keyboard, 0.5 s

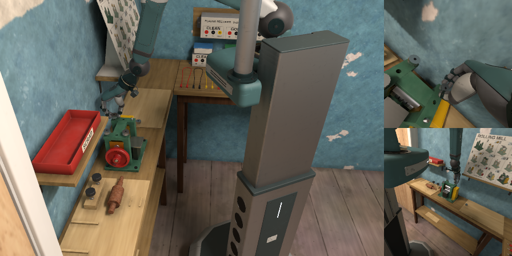R -288 716 1088, 0 100 5, -100 0 4, 16, tips 16 30 124, 24 61 125, 6 62 125. Base. Camera 890, 1 58 81, 100 -2 0

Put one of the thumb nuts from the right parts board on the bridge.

> z10 thumb -2 -23 6 index 2 16 3 middle 0 15 4
